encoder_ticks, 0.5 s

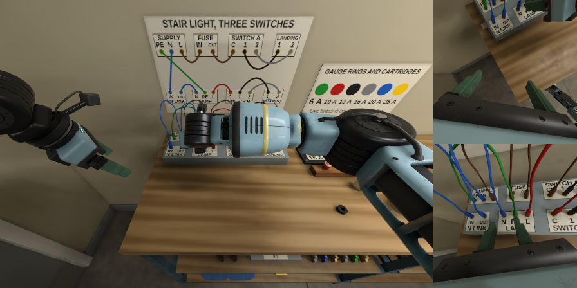R joints 117 7 -95 89 50 -73 80, 600 68 112, 65 14 -74, 19 -98 -1, 37. L joints 129 69 -88 127 94 -78 18, 446 261 186, 30 -22 -93, -66 -75 -3, 96. Torso joints 418. Base. Head 0 42. Camera 192 0 472, 74 0 -67, 0 -100 0
3376,2124,962,3065,2618,1215,2960,37,3520,2835,1044,3496,3122,1157,2252,96,418,0,0,2048,2049,2525

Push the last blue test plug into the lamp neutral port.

3431,2311,985,3312,2681,1176,2947,95,3533,2893,1063,3598,3029,1220,2470,96,418,0,0,2048,2048,2525
